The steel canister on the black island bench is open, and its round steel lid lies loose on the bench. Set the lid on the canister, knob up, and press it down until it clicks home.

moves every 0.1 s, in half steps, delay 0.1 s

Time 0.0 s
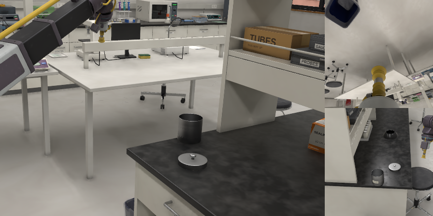C518 R449557613490591541401495488040e441523574

hold
R508506499500498498500
R520518497497492494500
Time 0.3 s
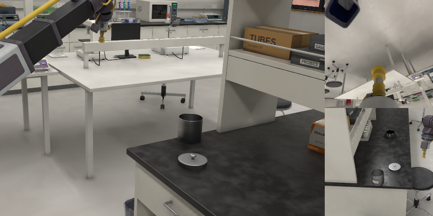C518 R449557613490591541401495488040e441523574

R537532494496486489500
R555544491493480485500
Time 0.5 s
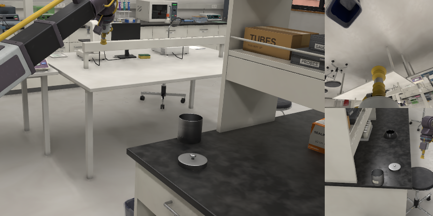C518 R451559612491592539401497485040e442525574

R567554487493476481500
R571560486492474479500
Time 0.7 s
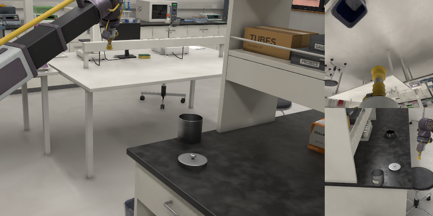C518 R458564611494593537403503477040e446528574

R573560486490474479500
R575560485490474479500
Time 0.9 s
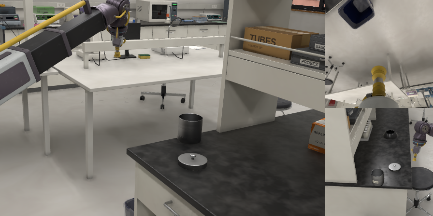C518 R465571609498594534406509467040e451533575

R575560485492472477500
R570560482492472477500
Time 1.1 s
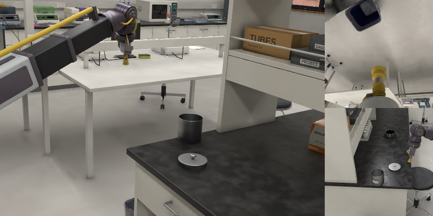C518 R474577608502595530411515458040e457538575

R570562482490474479500
R572562482490474479500
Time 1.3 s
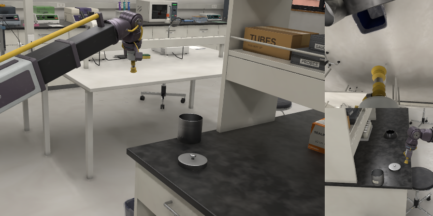C518 R481584606507596528417521448040e461543575

R572560482492474479500
R572560480492474477500
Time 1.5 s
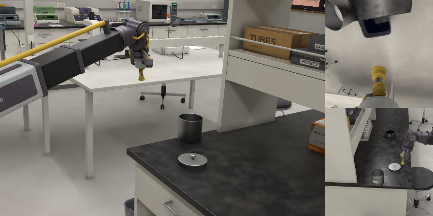C518 R487589605510596526422524442040e466549574

R571560478490474477500
R569562476490472479500
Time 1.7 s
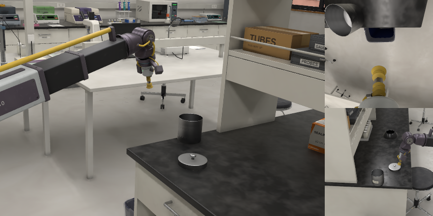C518 R496597602517596524433529432040e471554573

R569562474492472479500
R568562470492472479500
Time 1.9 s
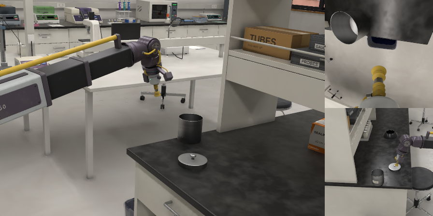C518 R504604600521595523442531424040e475560572

R566560468492474479500
R559556467492476479500
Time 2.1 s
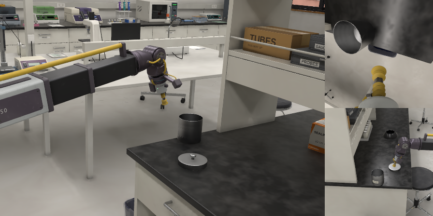C518 R509609597525594522450532420040e479567569

R547546468493480483500
R534534472494484487500
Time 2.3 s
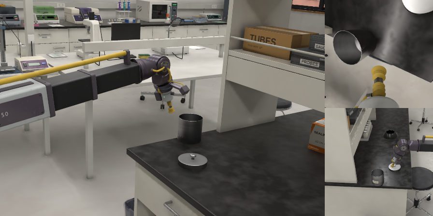C518 R517616593531592522462533414040e483573566

R519520482497490492500
hold
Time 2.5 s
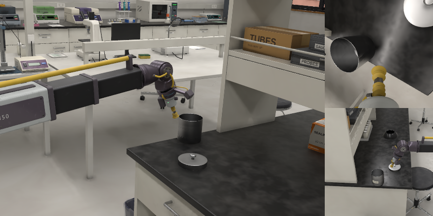C518 R520619590534592522468533411040e485576564

hold
hold
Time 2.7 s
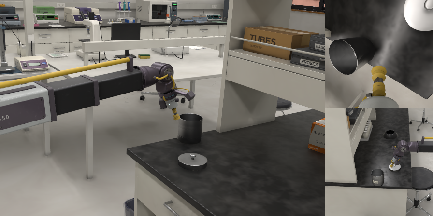C518 R521620590534591522469533411040e486578563

R502500498
R505508483495500507500
R510516466490500514500
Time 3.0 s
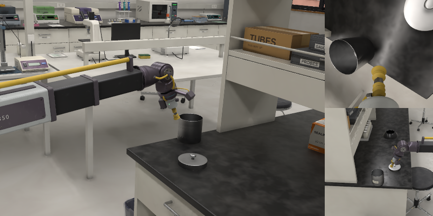C518 R521620590534591522469533411040e486578563

R517526446485500521500
R520536430482500527500
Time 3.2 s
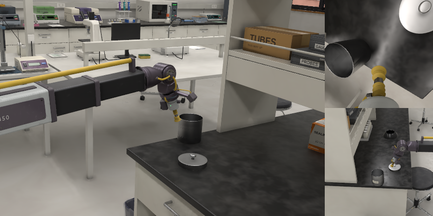C518 R522621586530594519468529410040e488578561

R525548419481502530500
R525558419481500530460
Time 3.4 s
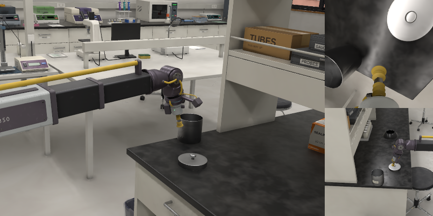C518 R524625579521597513466520408040e494580557

R521566433484500525500
R516570451487500520500
